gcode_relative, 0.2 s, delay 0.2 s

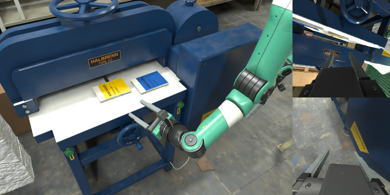R 98 -30 634, 16 27 -95, 82 -58 -3, 80. L 244 460 809, 98 13 -17, -19 91 -38, 50. Base. Camera -209 749 1388, 58 -42 -70, -58 -81 0

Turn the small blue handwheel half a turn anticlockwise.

T2 G91 G1 X-7.4 Y-0.4 Z-2.3 A-1.8 B0.4 C-5.0 S50.0
